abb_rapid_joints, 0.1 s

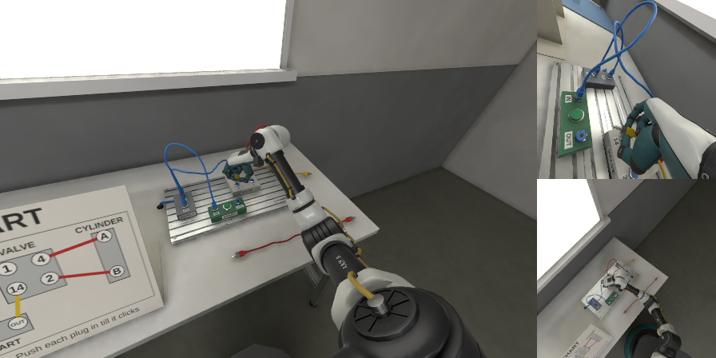R joints 40 35 91 58 -89 -26, 580 -361 79, 5 7 -100, 83 56 8, 2, tips 17 34 105, 20 59 108, 6 44 65, -10 40 58, -21 40 53. Torso joints 259. Base. Head -41 36. Camera 112 -62 565, 55 -53 -65, -65 -76 7
MoveAbsJ [39.7,35.2,91.2,58.2,-88.7,-25.9], vmax, fine, tool0;
g_MoveTo 2.2;
Set_thumb [17.5,34.0,105.5];
Set_index [19.5,58.8,107.8];
Set_middle [6.5,43.6,65.0];
Set_ring [-9.5,40.5,57.6];
Set_little [-21.4,40.4,52.6];
Set_torso [258.7];
Set_base [0.0,0.0,0.0];
Set_head [-41.0,35.5];

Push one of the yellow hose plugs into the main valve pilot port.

MoveAbsJ [36.5,35.5,96.8,54.6,-84.7,-30.8], vmax, fine, tool0;
g_MoveTo 0.0;
Set_thumb [18.5,42.3,101.4];
Set_index [20.3,49.2,102.6];
Set_middle [6.5,43.6,64.1];
Set_ring [-10.1,41.3,56.4];
Set_little [-21.2,41.1,51.7];
Set_base [0.1,-0.1,0.0];
